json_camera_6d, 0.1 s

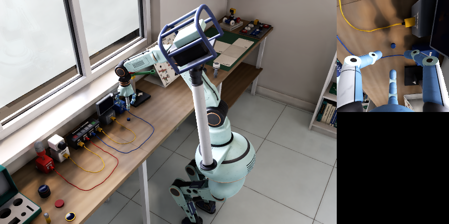R -244 -42 1938, 0 77 64, -27 -61 74, 57, tips 0 -36 146, 32 19 147, -32 18 147. Base. Camera 1309, 0 -78 -63
{"arm": {"position": [-0.244, -0.042, 1.938], "rotation": [-0.963, 0.175, -0.206, -0.271, -0.612, 0.743], "gripper": 0.057, "thumb": [0.000, -0.036, 0.146], "index": [0.032, 0.019, 0.147], "middle": [-0.032, 0.018, 0.147]}, "base": [0.000, 0.000, 0.000]}

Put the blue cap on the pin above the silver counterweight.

{"arm": {"position": [-0.244, -0.011, 1.964], "rotation": [-0.876, 0.307, -0.372, -0.482, -0.553, 0.679], "gripper": 0.057, "thumb": [0.000, -0.036, 0.146], "index": [0.032, 0.018, 0.147], "middle": [-0.032, 0.018, 0.147]}, "base": [0.000, 0.000, 0.000]}
